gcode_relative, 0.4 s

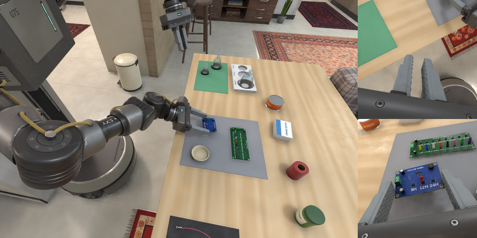R 714 -231 47, 90 -3 -43, -3 -100 0, 69. L 637 12 224, 27 -32 -91, -77 -64 0, 14. Camera 608 -630 536, 2 65 -76, 100 -2 1

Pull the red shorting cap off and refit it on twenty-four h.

T1 G91 G1 X-18.6 Y71.8 Z41.7 A-0.1 B0.0 C16.9 S59.4
T2 G91 G1 X1.5 Y-2.6 Z-2.4
